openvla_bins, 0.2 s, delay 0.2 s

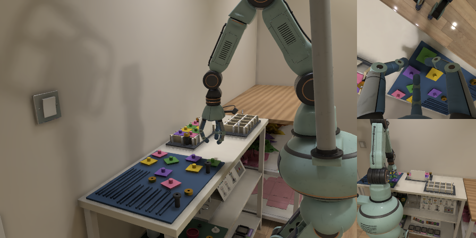R 148 84 1240, 5 96 29, -44 28 -85, 41, tips 0 -29 147, 25 14 146, -25 14 147. Base. Camera 537, -4 -96 -28

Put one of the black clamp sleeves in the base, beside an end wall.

119 141 102 129 128 129 74 128 128 128 128 128 128 128 128 128 128 128 128
